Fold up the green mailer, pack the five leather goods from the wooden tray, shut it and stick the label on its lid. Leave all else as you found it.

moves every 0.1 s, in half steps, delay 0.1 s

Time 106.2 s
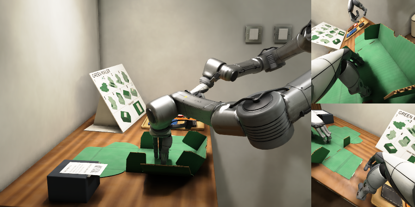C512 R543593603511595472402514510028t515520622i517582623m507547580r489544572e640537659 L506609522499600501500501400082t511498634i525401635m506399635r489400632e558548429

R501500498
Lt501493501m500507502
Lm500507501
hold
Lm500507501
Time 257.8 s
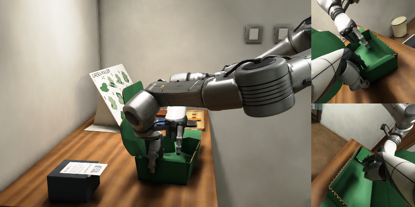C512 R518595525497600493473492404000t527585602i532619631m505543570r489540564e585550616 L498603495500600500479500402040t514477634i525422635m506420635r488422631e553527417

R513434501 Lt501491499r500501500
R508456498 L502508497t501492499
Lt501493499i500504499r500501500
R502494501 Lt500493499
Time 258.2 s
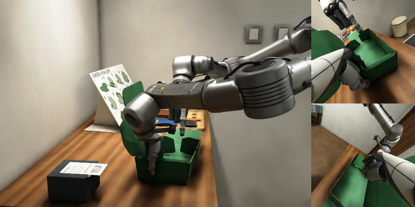C512 R520581526497600493473493404000t527585602i532619631m505543570r489540564e583544619 L498604495499600501479500402039t514476634i525422636m506420635r488423631e553528417

Lt500493499
Lt500494499i499503500
hold
Lt500493499
R499500497
Lt500494499i500503499
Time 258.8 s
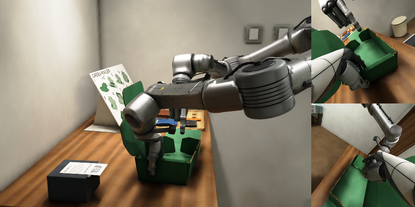C512 R520580526498600493473493404000t527585602i532619631m505543570r489540564e583544619 L498604495499600501479500402039t514476634i525422636m506420635r488423631e553528417

Lt500494499
Lt500495499
Lt500493499
Lt501493499
Rt499495507i499499501m500499502 Lt501493499
Rt494477522i497497502m500499521r500496511 Lt500493499
Rt487437534i495495503m500523553r499507545
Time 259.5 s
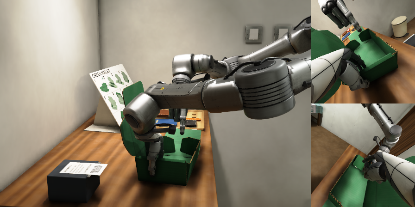C512 R520580526498600493473493404000t526582606i531618632m505542572r489540564e583544619 L498604495499600501479501402039t514477634i525423635m507420635r488423631e553528417

Rt485421524i495494503m501557559r498544564
Rt489439509m501566538r499572550
Rt494464497i498498501r500564519
Rt498483496m501520500r501527501
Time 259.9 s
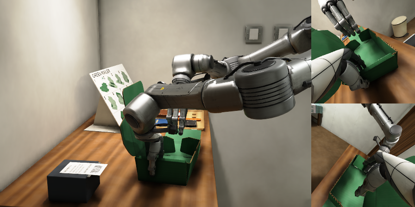C512 R520580526498600493473493404088t510502636i525612635m506601636r488594633e583544619 L498604495499600501479501402039t514477634i525423635m507420635r488423631e553528417

Rr501510498
Rt500499500i500499501m500499500r500500499
Rt501505500i500495500m500493500r500497500
Rt501509500i500492500m500489500r500492500
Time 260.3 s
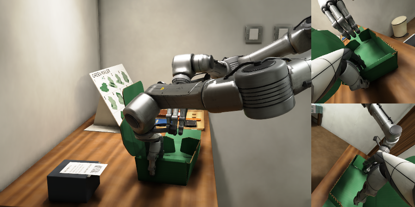C512 R520580526498600493473493404102t509492633i525611635m507610635r489610631e583544619 L498604495499600501479501402039t514477634i525423635m507420635r488423631e553528417

Rt502510500i500491500m500489500r500490500
Rt502509500i500491500m500489500r500490500
Rt502510500i500490500m500490500r500490500
Rt502510500i500490500m500490500r500490500
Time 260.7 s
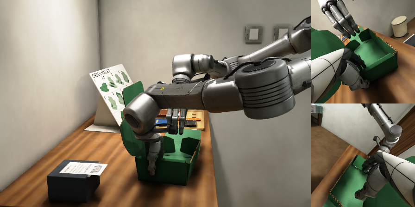C512 R520580526498600493473493404076t511504634i525599635m507596635r489597631e583544619 L498604495499600501479501402039t514477634i525423635m507420635r488423631e553528417

Rt502511500i500490500m500490500r500489500
Rt502511500i500490500m500489500r500489500
Rt502510500i500489500m500494500r500489500
Rt500503500i500495500m500495500r500495500
